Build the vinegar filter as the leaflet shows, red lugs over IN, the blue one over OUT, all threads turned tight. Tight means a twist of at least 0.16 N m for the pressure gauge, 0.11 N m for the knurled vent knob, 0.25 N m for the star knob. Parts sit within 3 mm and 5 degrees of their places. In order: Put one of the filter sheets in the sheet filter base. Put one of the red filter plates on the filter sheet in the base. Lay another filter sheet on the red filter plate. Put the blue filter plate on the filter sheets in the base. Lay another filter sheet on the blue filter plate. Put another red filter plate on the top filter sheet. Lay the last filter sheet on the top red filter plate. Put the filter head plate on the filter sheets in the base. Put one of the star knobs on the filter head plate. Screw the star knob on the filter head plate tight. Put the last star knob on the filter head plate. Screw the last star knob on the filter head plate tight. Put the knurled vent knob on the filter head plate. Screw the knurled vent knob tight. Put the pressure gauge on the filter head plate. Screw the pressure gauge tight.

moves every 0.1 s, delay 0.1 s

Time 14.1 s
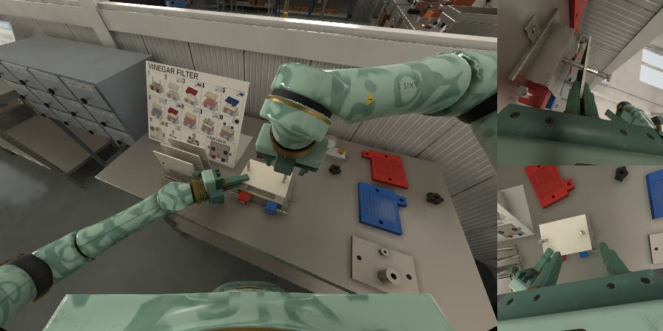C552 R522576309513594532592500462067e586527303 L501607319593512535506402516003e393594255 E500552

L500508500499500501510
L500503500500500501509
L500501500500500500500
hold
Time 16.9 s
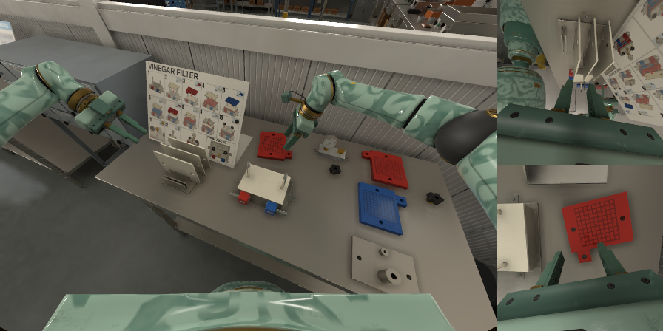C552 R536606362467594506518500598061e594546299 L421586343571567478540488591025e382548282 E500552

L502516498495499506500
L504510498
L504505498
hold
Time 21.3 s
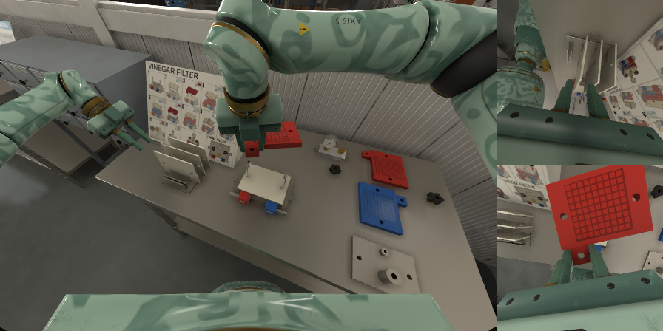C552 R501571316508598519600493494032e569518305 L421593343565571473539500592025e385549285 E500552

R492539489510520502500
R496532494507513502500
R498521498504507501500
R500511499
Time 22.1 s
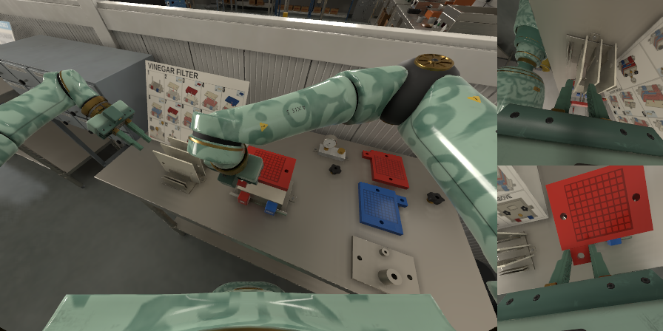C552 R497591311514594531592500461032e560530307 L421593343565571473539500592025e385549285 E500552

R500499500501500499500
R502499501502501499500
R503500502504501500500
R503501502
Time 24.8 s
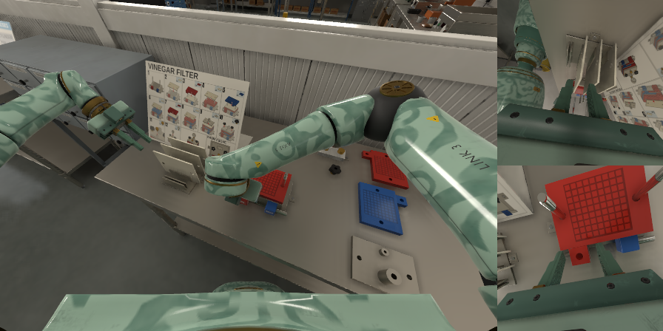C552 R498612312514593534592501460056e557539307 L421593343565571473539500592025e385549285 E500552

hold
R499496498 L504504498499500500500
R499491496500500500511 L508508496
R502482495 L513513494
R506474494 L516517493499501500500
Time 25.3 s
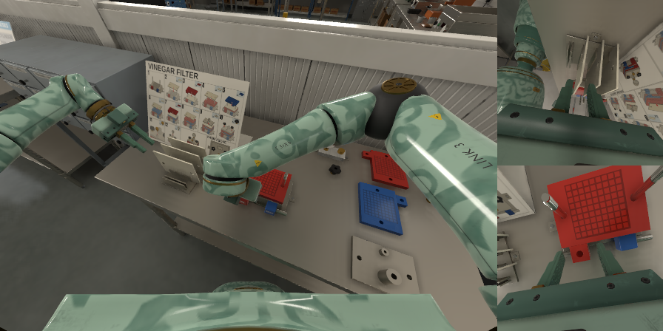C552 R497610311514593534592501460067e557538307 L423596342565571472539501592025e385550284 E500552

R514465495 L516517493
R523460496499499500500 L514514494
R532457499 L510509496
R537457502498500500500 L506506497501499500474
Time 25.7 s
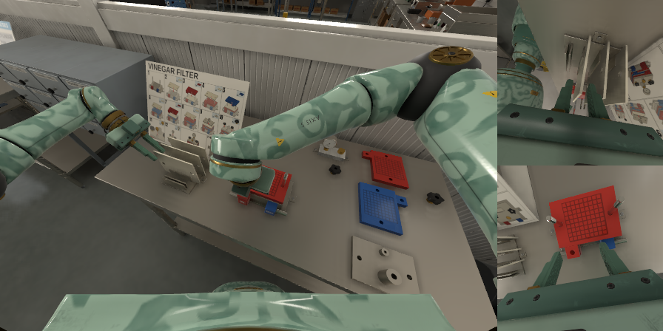C552 R504594310513593534592501461067e564528307 L429603339565570471540502592025e385555283 E500552

R535461503
R530468502499500499500 L501500499500500500500
R521478501
R513486500
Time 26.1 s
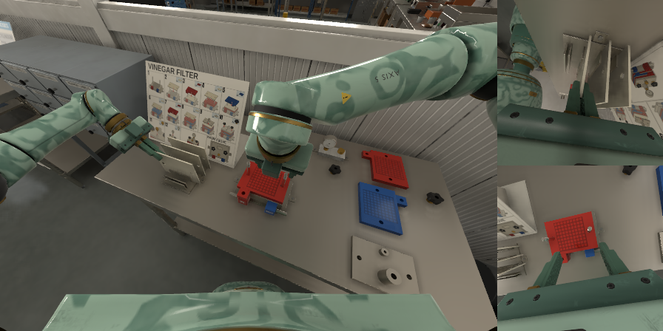C552 R518579311513594532592501461067e581517303 L431604339565570471539501592003e384556282 E500552

R506493500
hold
hold
hold
L500493499
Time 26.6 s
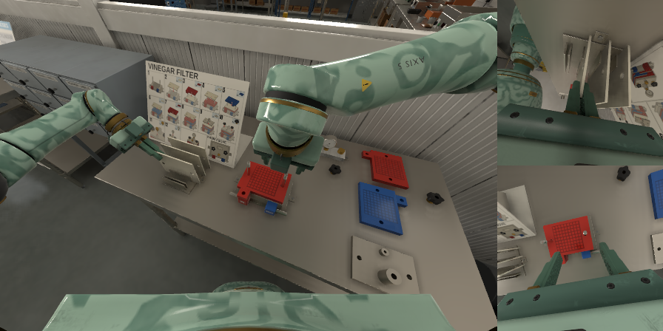C552 R520576311513594532592500461067e584515301 L431604339565570471539501592003e385556282 E500552

L500485499
L500471499
L501459499
L502450498
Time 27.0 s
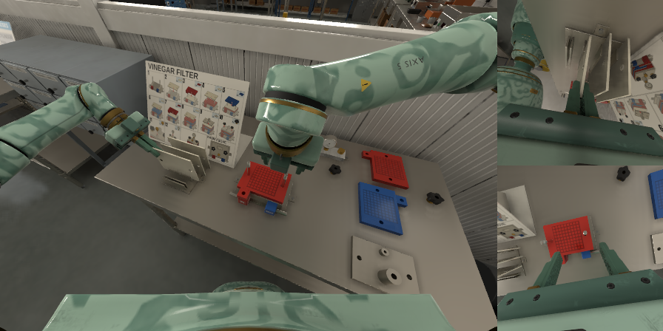C552 R520576311513594532592500461067e584515301 L430598338565571471539501592003e383553282 E500552

L505449496501501499500
L514457489503501496500
L523470482507502493500
L532485474514502488500
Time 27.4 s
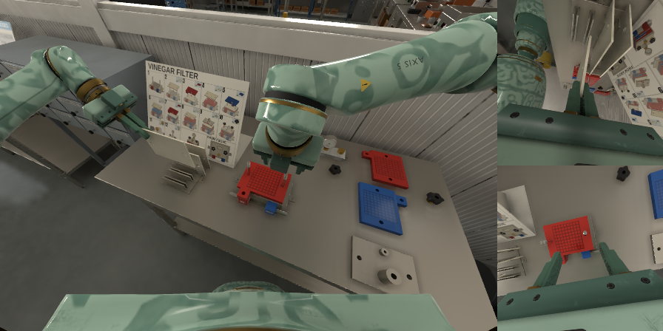C552 R520576311513594532592500461067e584515301 L433577337566570473540498592003e380546281 E500552

L540496468520503484500
L545503467525503481500
L548507470529502480500
L551510477532500480500e489517466
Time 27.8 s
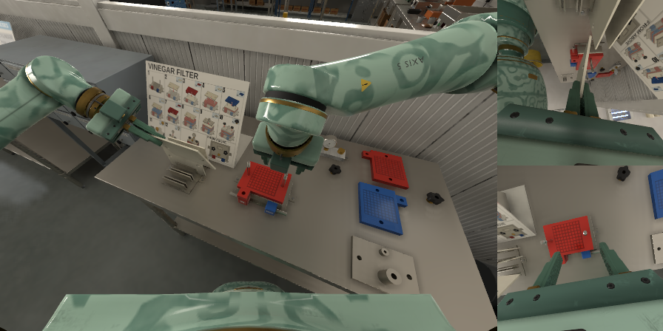C552 R520576311513594532592500461067e584515301 L449574325579560488540465585003e372553267 E500552

L555512482535499481500
L558515489536497483500
L560516496536495485500
L560518502534493488500
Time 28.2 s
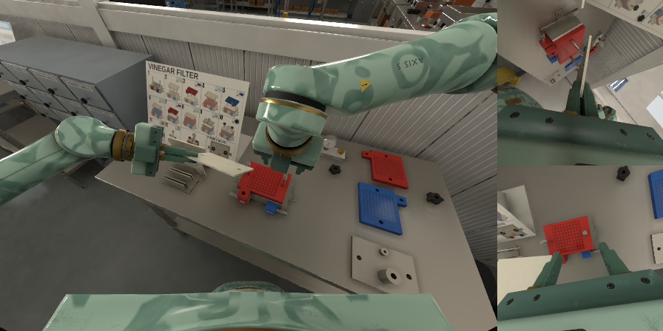C552 R520577311513594532592500461067e584515301 L472579317592536513523420556003e371563257 E500552

L557518505531492490500
L547517505525493492500
L534517504518495495500
L519515503510497498500
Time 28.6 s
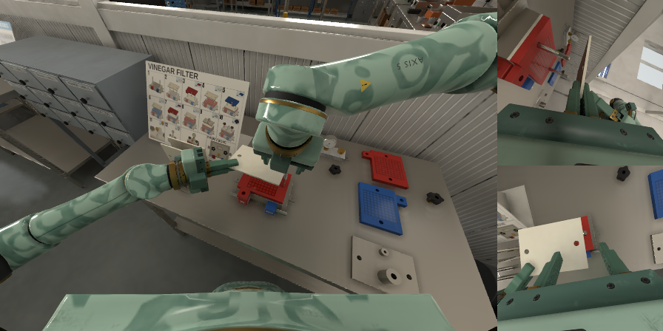C552 R520577311513594532592500461067e584515301 L496586318594510533505401516003e384583259 E500552

L508512501504498499500
hold
L500502500
hold
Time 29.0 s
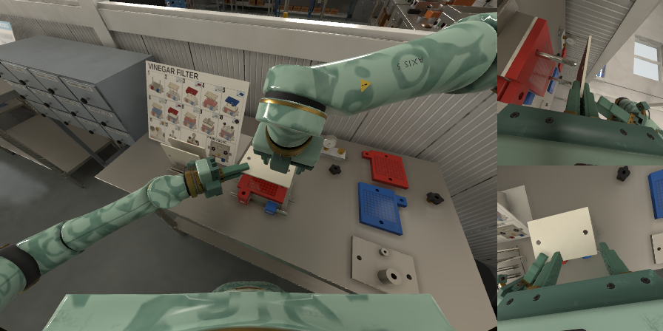C552 R520577311513594532592500461067e584515301 L501591319593505537502400507003e389589259 E500552

hold
hold
L500502499
L500504500
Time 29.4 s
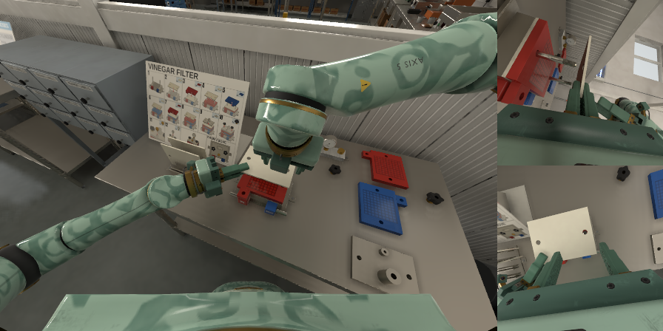C552 R520577311513594532592500461067e584515301 L501591319593505537502400507003e389589258 E500552

L500505500e500500500
L500505500
L499506500
L500506499
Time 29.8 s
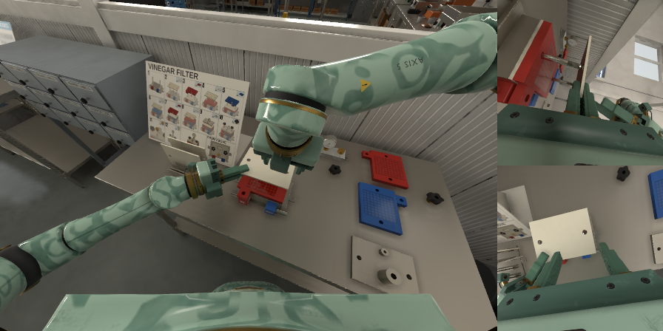C552 R520577311513594532592500461067e584515301 L501594319593505537502400507003e389589258 E500552

L500505499
L500505500
L500505500
hold
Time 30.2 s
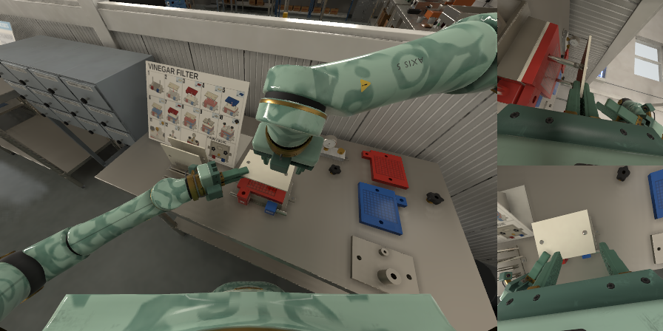C552 R520577311513594532592500461067e584515301 L501596319593505537502400507003e390591256 E500552

L500501499
hold
hold
L500500500
L500505500498500501500
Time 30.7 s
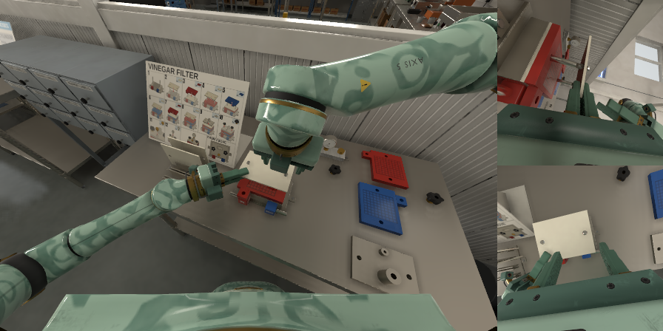C552 R520577311513594532592500461067e584515301 L501597319593505537502400507003e391592255 E500552

L500511500495500502500
L500517500493500504500
L500521500491500504500
L500518500494500503500
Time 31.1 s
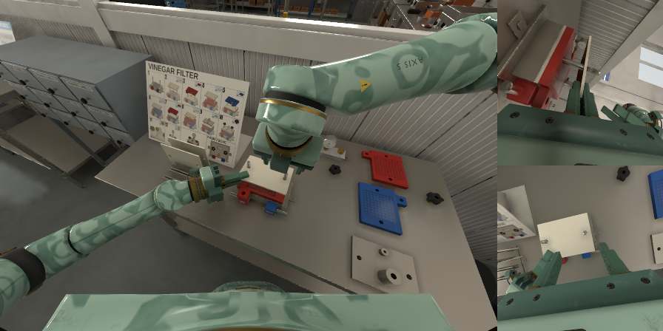C552 R520577311513594532592500461067e584515301 L501602319593511536506401515003e390591257 E500552

L500511500497500501510
L500505500499500500509
hold
hold
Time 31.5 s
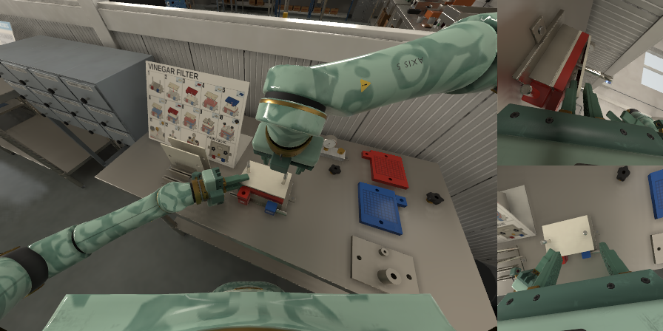C552 R520577311513594532592500461067e584515301 L501607319592514536508402519012e391591258 E500552

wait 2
R507499501500496500494 L496499498
R515499503500490500500 L490498496500500501513
R528501506500482500500 L482495492
R539503510500475500500 L474493491498501500500
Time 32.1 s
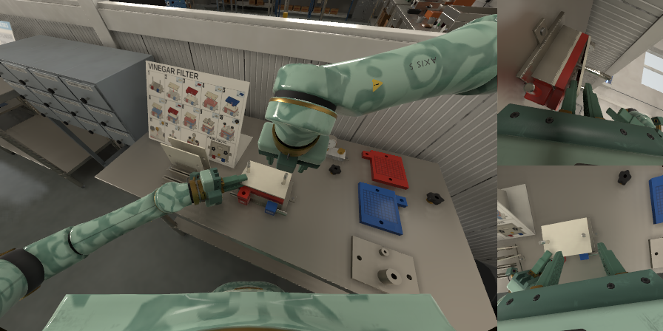C552 R524576311511594533595500468061e589515299 L499606318592515536508402519012e389590256 E500552

R548506515499469500500 L465489495493502501500
R553510518499466500500 L460484502488503503500
R555514518500467500500 L457479512482504505500
R555517517501468500500 L455476520477505506500
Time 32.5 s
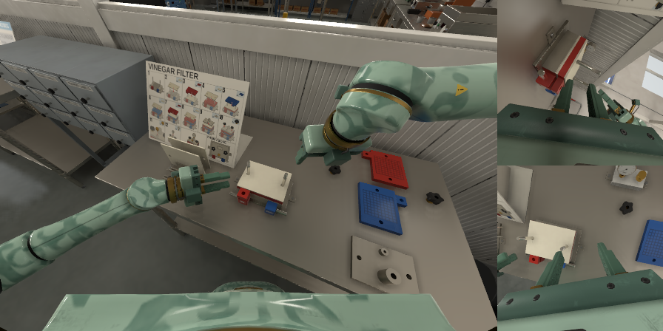C552 R543579318496594533599500511061e615521283 L484602317593521532511405528025e379582252 E500552

R555519514500470500500 L452476526474505507500
R555520510500472500500 L451478528473504508500
R556521505501474500500 L449480529474503509500
R558521501501475500500 L447482530474502510500
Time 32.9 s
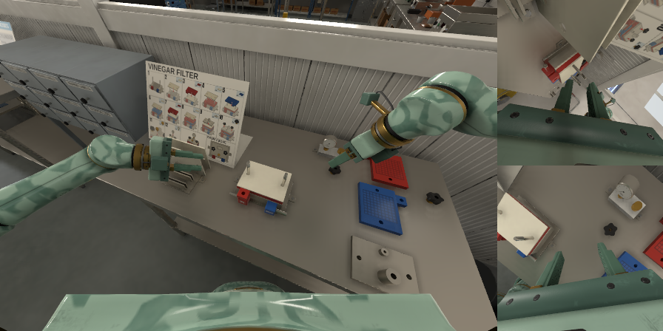C552 R567587323482594528585501553061e632530260 L464593327591539514524423559025e373567259 E500552

R558521495500477500500 L448486530475501512500
R558521491500478499500 L450490529476500513500
R558520487500479499500 L453493526478500513500
R558519483500481500500 L457496524479499513500
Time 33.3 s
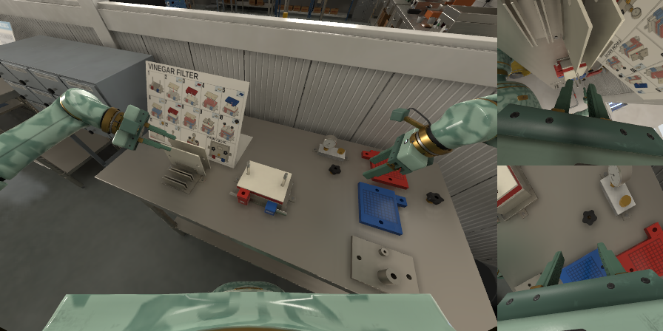C552 R592597322473594521561501579061e637535245 L442588340583556495536454581025e377557272 E500552

R554518482500483500500 L462499521481499512500
R545514483500486499500 L469501517484499511500
R531509487500490499500 L477504514487498511500
R519506491500494499500 L484506510490498510500
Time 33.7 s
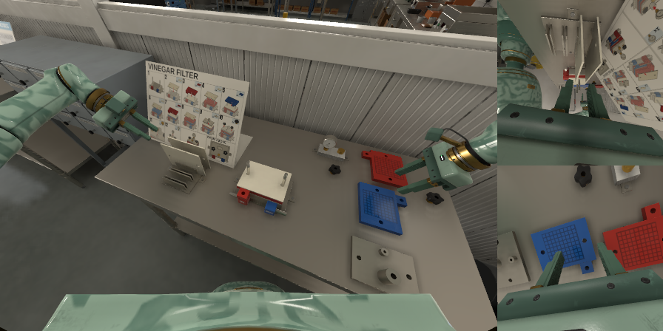C552 R615604314468594513540500592061e638537236 L426588349572566479540485590025e388548288 E500552

R508503496 L494509504494499507500
L502511500496500504500
R500499500500500500500 L505511498
L506508498
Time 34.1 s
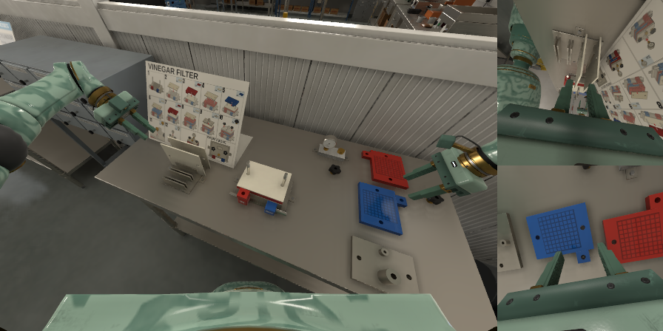C552 R620606312468594512535500594061e638538235 L423591351566570472540499592025e396545295 E500552

hold
L501501499
hold
hold
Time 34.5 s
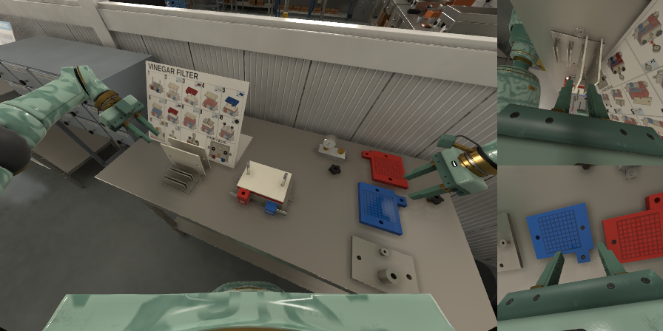C552 R620606312468594512535500594061e638538235 L424594351565570472540500592025e396546294 E500552

R502506498
R505514496
R509524494
R511531494500501500500
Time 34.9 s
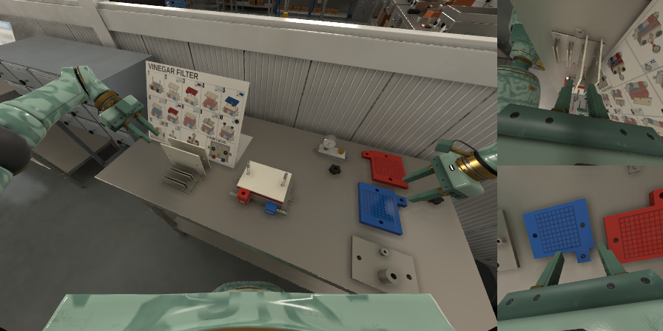C552 R622610311468594512535500594061e638538235 L424594351565570472540500592025e396546294 E500552

R509531495
R506526497
R503518498
R500510499
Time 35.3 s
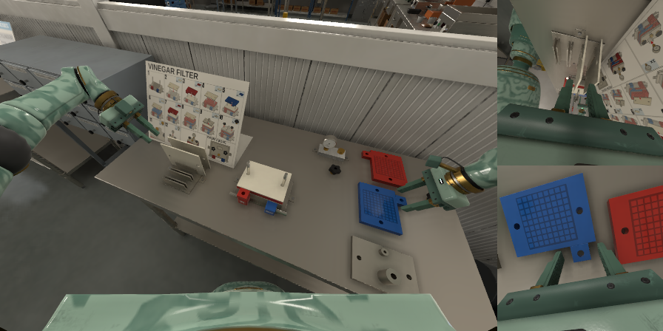C552 R625623309468594512536501593061e638539238 L424594351565570472540500592025e396546294 E500552

hold
R500500499
hold
R500500500500500500460
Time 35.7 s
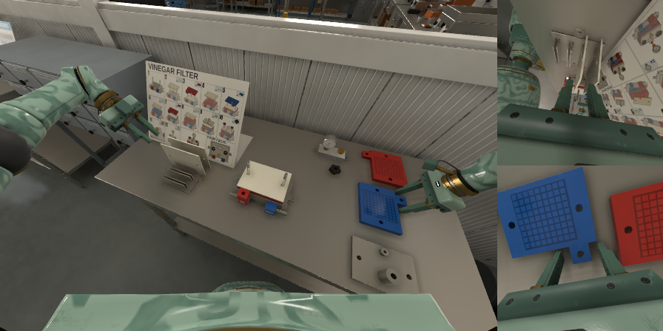C552 R625624309468594512536500593061e638539239 L424594351565570472540500592025e396546294 E500552

R500500500500500500460
R500499499500500500460
R500499499500500500490
R500499500500500500490 L500499499
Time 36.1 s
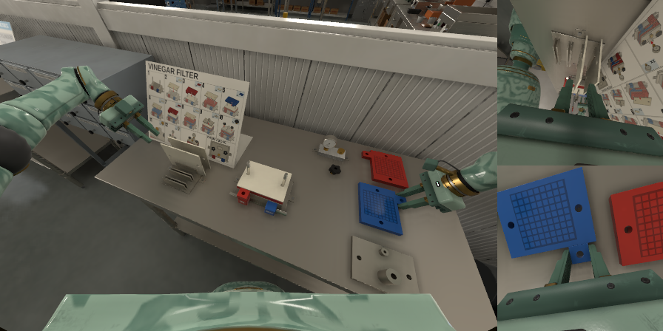C552 R625625309468594512536500593032e638539239 L424594351565570472540500592025e396546294 E500552

R500499500500500500490
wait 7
R499499499
hold
hold
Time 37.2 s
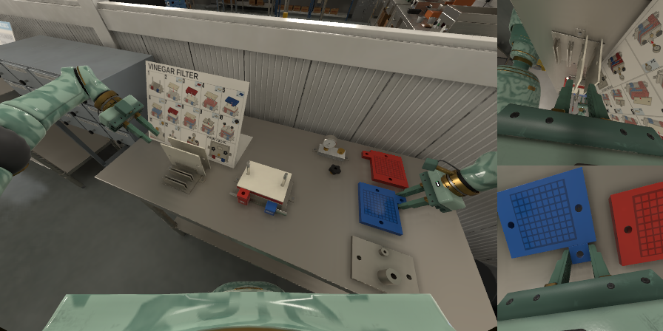C552 R625624309468594512536500593032e638539239 L424593351565570472540500592025e395546294 E500552

R500499500
R500498500
R500496500
R499491499
R496483499500502500500
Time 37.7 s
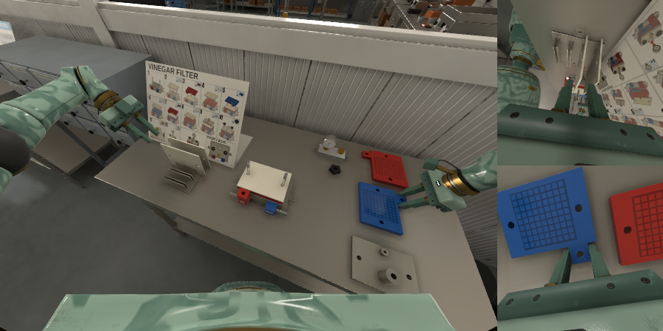C552 R625624309468594512536500593032e638539238 L424593351565570472540500592025e395546294 E500552

R492476499500504499500
R482468498498509499500
R472461498497514499500
R462459497497518498500
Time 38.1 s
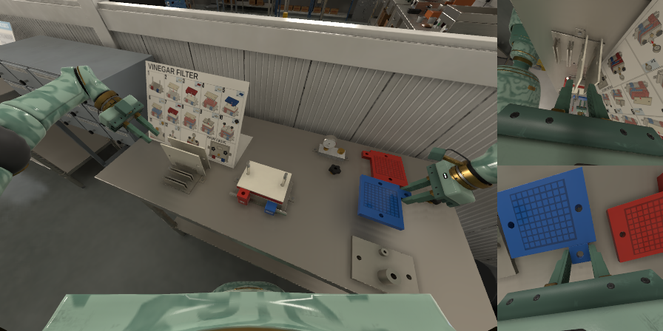C552 R619612309472595514545501589032e638538233 L424593351565570472540500592025e395546294 E500552

R455460497497520498500
R450462496498521499500
R448465496498521499500
R446469495498521499500
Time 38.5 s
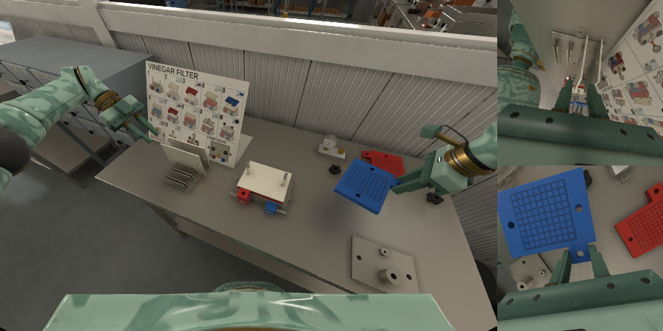C552 R600596308480596518570501572032e638537230 L424593351565570472540500592025e395546294 E500552

R443472496499522499500
R443476495499522499500
R442479495499522500500e488488553
R442483495500522500500e481483560
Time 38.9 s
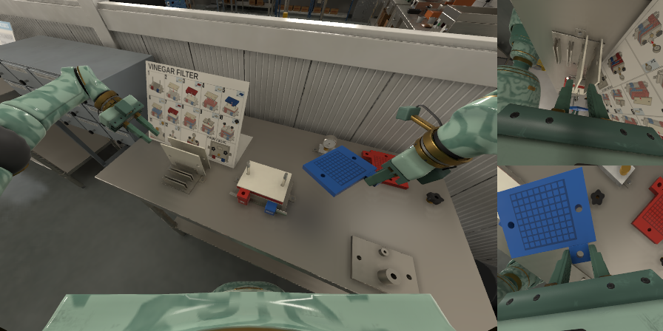C552 R576584306490597522589499545032e637535244 L424593351565570472540500592025e395546294 E500552

R441486495501523500500e472481566
R440490495502523500500
R440494496503523501500
R441499495503524501500
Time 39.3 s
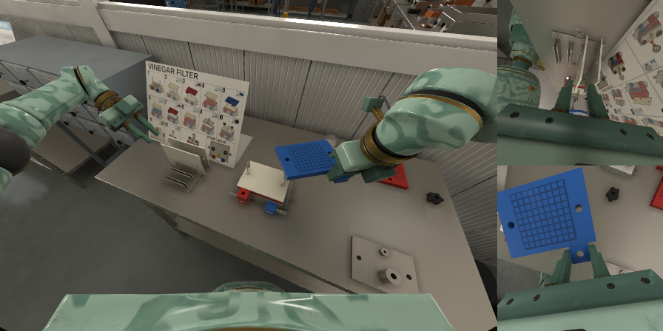C552 R550579305500597526599497512032e624527273 L424594351565570472540500592025e395546294 E500552

R441504495504525501500
R445511495504523501500
R451517495504521502500
R464519496504517502500
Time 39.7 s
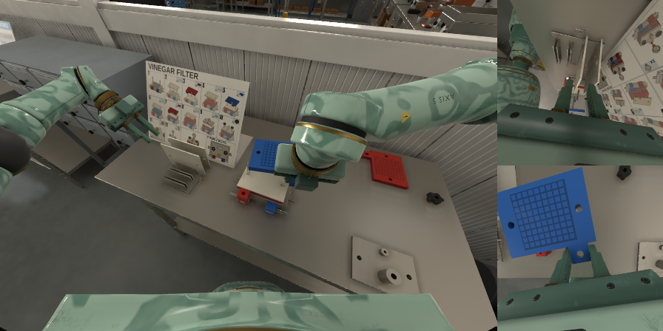C552 R526583303510595529597497475032e595525298 L424594351565570472540500592025e396546294 E500552

R477519498504511501500
R489514498502505501500
R496509499
hold
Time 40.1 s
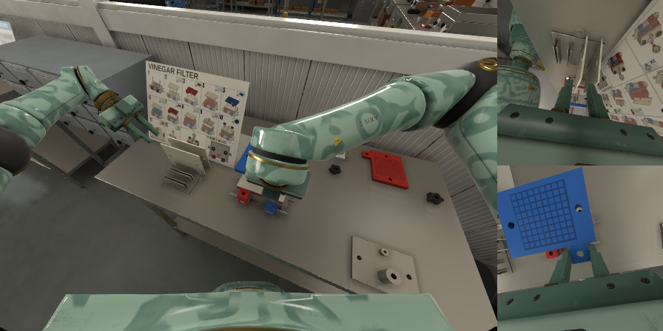C552 R517590302513594531592500461032e579530305 L424594351565570472540500592025e396546294 E500552

hold
R500499499
R500499499501501500500
hold
hold
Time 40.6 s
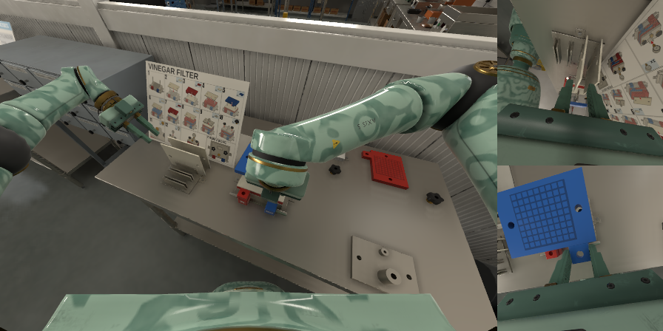C552 R517591303513594531592500461032e579531305 L424594351565570472540500592025e396546294 E500552

hold
R501502500501499500500
R502504500
R502504500502500500500
R501504500
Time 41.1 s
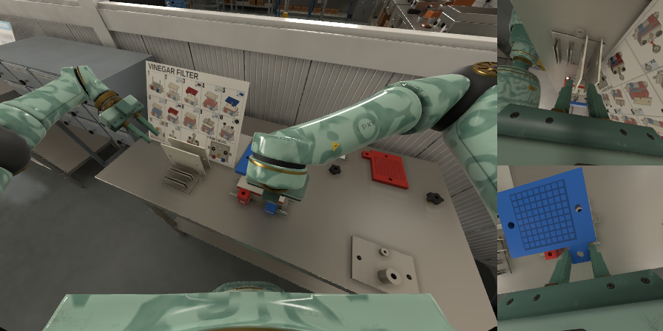C552 R517592303513594532592500462032e579532305 L424594351565570472540500592025e396546294 E500552

R501505499
R500505500
R500504500501500501500
R500504500
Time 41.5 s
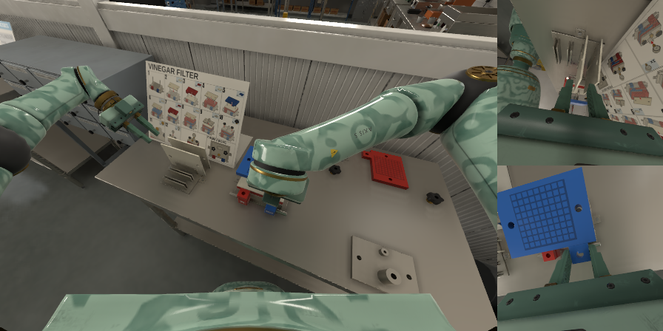C552 R518594303513594533592500461032e579533305 L424594351565570472540500592025e396546294 E500552

R500504499e499497500
R500502499e498495500
R500500499
hold
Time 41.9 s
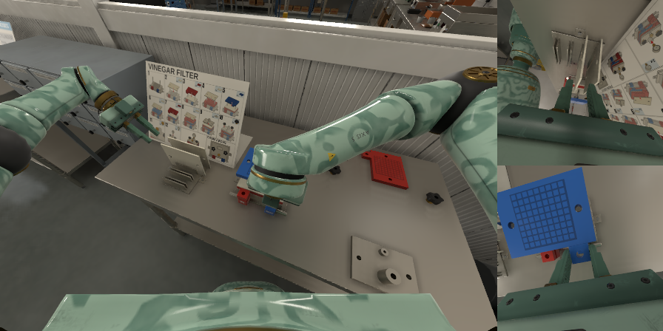C552 R518596303513594533592501461032e579533305 L424594351565570472540500592025e396546294 E500552

hold
R500500500
R500504500
R500509499
R500518499e496504501
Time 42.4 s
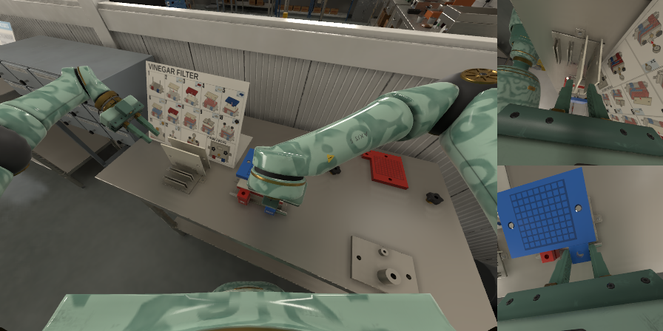C552 R518598303513593533592501461032e579534305 L424594351565570472540500592025e396547294 E500552

R500524499e495504502
R500523499e496504502
R500517499e495501501
R500510500e495500500
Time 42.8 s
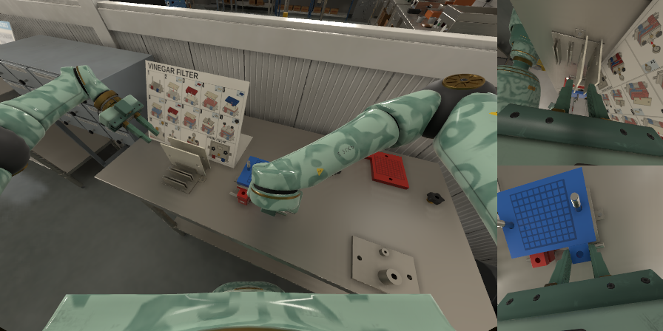C552 R518607303513593533592501461032e577536306 L424593351565570472540500592025e395546294 E500552

R500505499500500500524e498501500
hold
hold
hold
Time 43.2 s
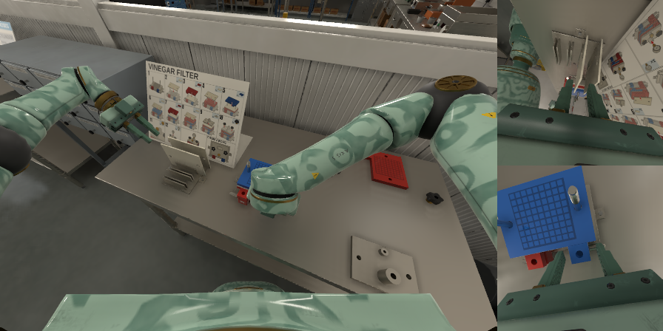C552 R518610303513593533592501461056e576536306 L424594351565570472540500592025e396547294 E500552

hold
R501499500
hold
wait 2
R499495497500500500511 L503503498500500501500
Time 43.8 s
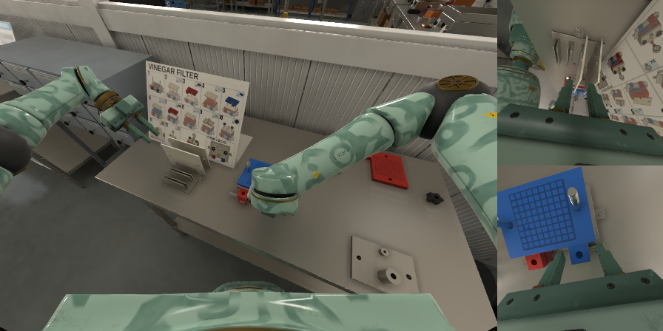C552 R518610303513593533592501461056e576536306 L424594351565570472540500592025e396546294 E500552

R499489496 L508508497499499501500
R499479497 L513513495499499501500
R499469499 L516517494
R501458506 L516517493
